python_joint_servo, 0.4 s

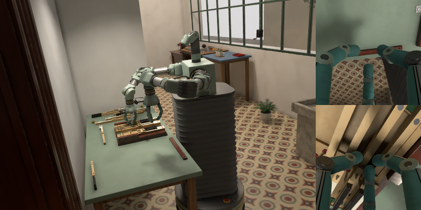R joints 89 20 -104 91 -119 85 -53, 529 -59 57, 6 5 -100, 18 -98 -4, 15, tips 0 -19 145, 11 10 143, -10 9 143. L joints 113 69 -102 126 -115 114 -40, 370 333 220, 0 0 -100, 52 -85 0, 31, tips 0 24 147, 20 -12 147, -21 -12 147. Torso joints 353. Base. Camera 396 1760 771, -4 -95 -31, -99 8 -12
right.servo_j([1.554, 0.355, -1.817, 1.585, -2.069, 1.484, -0.932])
right.gripper.move(0.015)
right.move_thumb(0.000, -0.019, 0.145)
right.move_index(0.011, 0.010, 0.143)
right.move_middle(-0.010, 0.009, 0.143)
left.servo_j([1.981, 1.200, -1.775, 2.200, -2.010, 1.995, -0.692])
left.gripper.move(0.031)
left.move_thumb(0.000, 0.024, 0.147)
left.move_index(0.020, -0.012, 0.147)
left.move_middle(-0.021, -0.012, 0.147)
torso.move(0.353)
base.move(0.000, 0.000, 0.000)

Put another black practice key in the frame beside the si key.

right.servo_j([1.622, 0.374, -1.796, 1.607, -2.035, 1.548, -0.891])
right.gripper.move(0.034)
right.move_thumb(0.000, -0.023, 0.146)
right.move_index(0.019, 0.012, 0.147)
right.move_middle(-0.026, 0.015, 0.148)
left.servo_j([1.982, 1.201, -1.774, 2.202, -2.010, 1.995, -0.692])
left.move_middle(-0.020, -0.012, 0.147)
